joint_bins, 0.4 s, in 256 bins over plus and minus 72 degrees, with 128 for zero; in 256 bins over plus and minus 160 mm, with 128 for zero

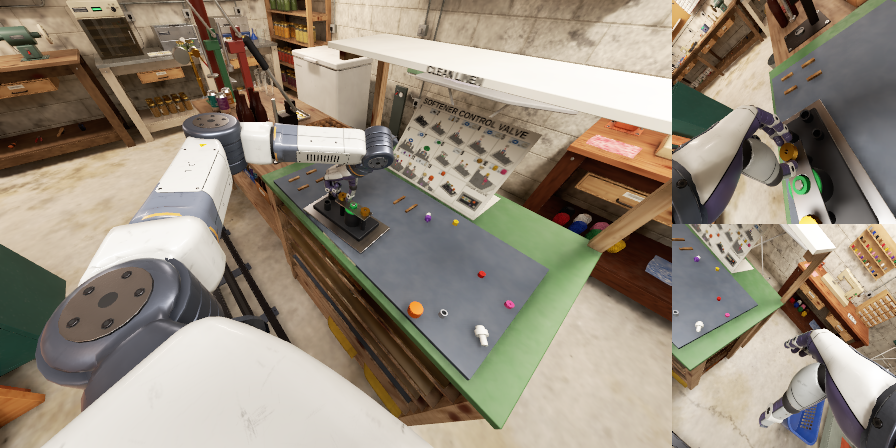R joints 72 111 -22 139 -68 86 -141, 289 -346 1195, 0 0 -100, 100 0 0, 96, tips 15 -12 123, 21 106 124, 4 106 125, -13 107 122, -28 104 102. L joints 90 51 -96 99 62 -110 131, 549 353 963, 0 0 -100, -7 -100 0, 29, tips 15 -25 124, 23 -68 125, 6 -69 126, -10 -40 66, -22 -39 59. Torso joints 690. Base. Head 37 47. Camera 114 48 1402, 54 41 -73, 60 -80 0

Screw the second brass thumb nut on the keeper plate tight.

128 128 128 128 128 128 128 255 128 128 128 128 128 128 128 128 128 128 128 128 128 128 128 131 128 125 128 129 130 128 55 129 128 128 128 131 128 128 134 128 128 128 128 128 128 128 128 128 128 128 128 128
